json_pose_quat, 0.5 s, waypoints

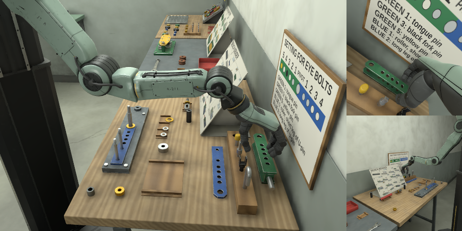R 652 433 99, 5 4 -100, 75 66 6, 48, tips 20 23 149, 27 90 150, 5 90 150, -16 91 145. Base. Camera 980 -243 626, -63 60 -50, 69 72 -1
{"arm": {"position": [0.652, 0.433, 0.099], "rotation": [0.015, 0.413, 0.910, 0.028], "gripper": 0.048, "thumb": [0.020, 0.023, 0.149], "index": [0.027, 0.090, 0.150], "middle": [0.005, 0.090, 0.150], "ring": [-0.016, 0.091, 0.145]}, "base": [0.000, 0.000, 0.000]}

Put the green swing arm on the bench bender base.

{"arm": {"position": [0.652, 0.431, 0.087], "rotation": [0.015, 0.414, 0.909, 0.032], "index": [0.028, 0.089, 0.150]}}
